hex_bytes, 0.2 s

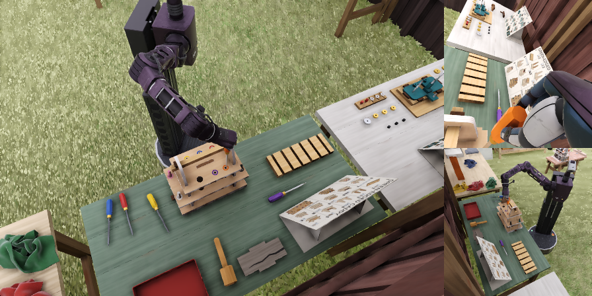R 30 866 518, 4 98 18, 100 -3 -5, 11, tips 13 23 105, 13 56 106, 5 37 53, -9 36 47, -19 35 43. Base. Camera 1300, 1 87 50, 100 -1 0

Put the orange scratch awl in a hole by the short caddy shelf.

81D7F382D800800800FFF800800800800800800800800800800800800800800800800800800
